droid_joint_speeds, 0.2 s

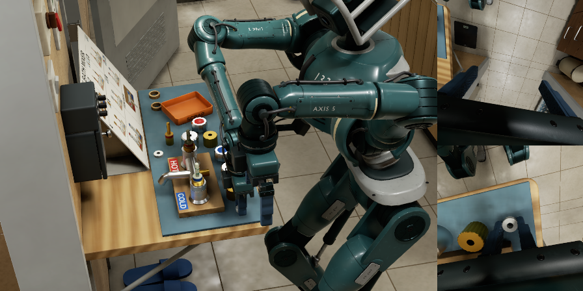R joints 104 -4 -119 102 99 -59 101, 326 69 26, 0 0 -100, 1 100 0, 26. L joints -2 135 7 82 134 -99 -1, 372 466 395, 0 0 -100, 0 100 0, 110. Torso joints 348. Base. Camera 601 1456 1263, -13 -80 -59, -98 19 -4

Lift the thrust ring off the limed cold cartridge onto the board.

[-0.04, -0.03, -0.05, -0.02, -0.04, 0.04, 0.02, 1.00, 0.00, 0.00, 0.00, 0.00, 0.00, 0.00, 0.00, 0.00, 0.002, 0.000, 0.000, 0.00]
